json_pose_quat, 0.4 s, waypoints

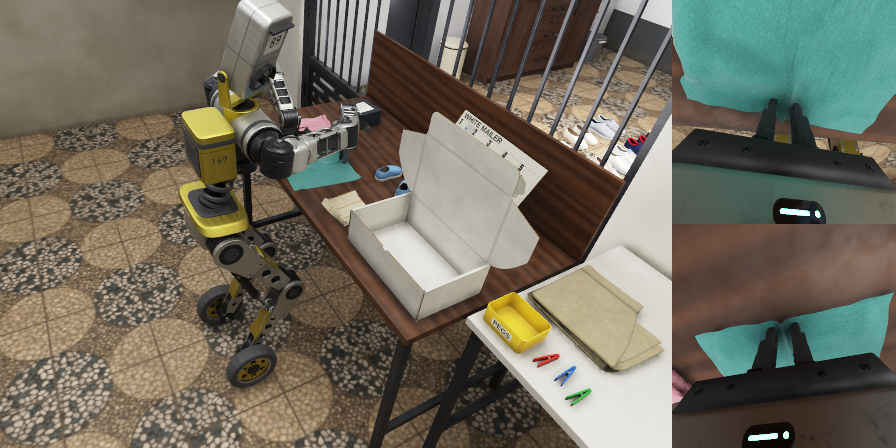R 495 101 793, 0 0 -100, -14 -99 0, 20. L 265 132 793, 0 0 -100, -14 -99 0, 20. Base. Camera -437 -1236 1824, 44 63 -64, 86 -51 8
{"right": {"position": [0.495, 0.101, 0.793], "rotation": [0.001, -0.998, 0.068, -0.001], "gripper": 0.020}, "left": {"position": [0.265, 0.132, 0.793], "rotation": [0.000, -0.998, 0.069, 0.000], "gripper": 0.020}, "base": [0.000, 0.000, 0.000]}

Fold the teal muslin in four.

{"right": {"position": [0.495, 0.101, 0.792], "rotation": [-0.002, -0.998, 0.069, 0.000], "gripper": 0.013}, "left": {"position": [0.265, 0.133, 0.791], "rotation": [0.001, -0.998, 0.067, -0.001], "gripper": 0.012}}
